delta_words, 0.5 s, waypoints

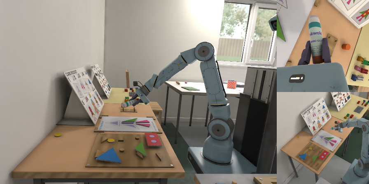R -26 266 1077, -75 66 -10, -54 -51 67, 28. Base. Camera 349, 1 19 98, 100 -6 0

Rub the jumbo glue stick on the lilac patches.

R right 12 up 12 near 80 tipaway 38 ccw 41 tipleft 2 close 28 B500500500
